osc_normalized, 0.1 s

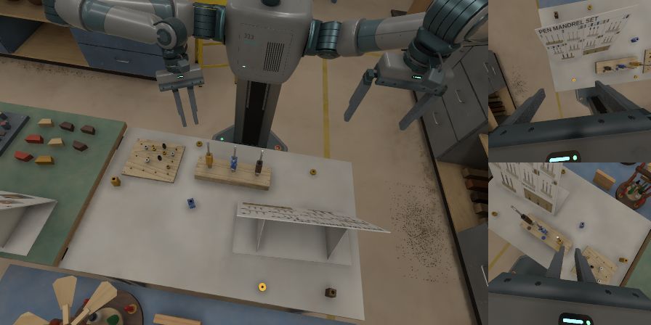R 469 -196 1098, 35 19 -92, 44 -90 -2, 26. L 524 307 1287, 0 0 -100, 0 -100 0, 128. Base. Camera 996 14 1756, -52 -2 -85, -15 99 7

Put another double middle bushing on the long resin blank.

[0.012, -0.115, -0.086, -0.003, -0.006, 0.040, 0.59, 0.000, 0.000, 0.000, 0.000, 0.000, 0.000, -1.00, 0.000, 0.000, 0.000]
